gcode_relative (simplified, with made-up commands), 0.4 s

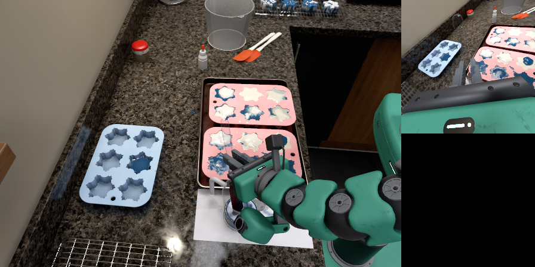R 580 191 1090, 53 -73 -42, -81 -59 0, 12. Camera 610 618 1656, 6 -65 -76, -100 -10 0

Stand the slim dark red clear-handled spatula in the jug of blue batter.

G91 G1 X-1.3 Y1.8 Z-13.8 A0.0 B0.0 C0.0 S40.4
